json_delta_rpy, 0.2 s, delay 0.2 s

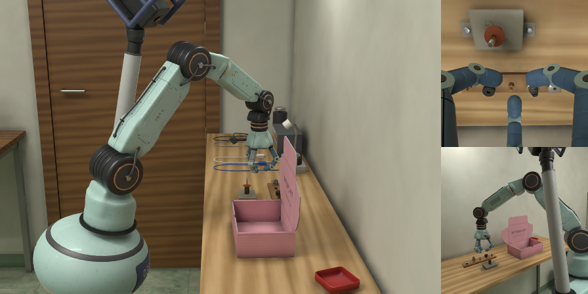R 360 375 93, 2 1 -100, 40 92 2, 31, tips 0 -24 132, 20 11 133, -20 12 132. Base. Camera 394 -1421 681, -9 96 -27, 100 9 0

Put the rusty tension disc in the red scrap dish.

{"arm": {"position": {"x": -7.6, "y": -6.0, "z": -18.1}}}
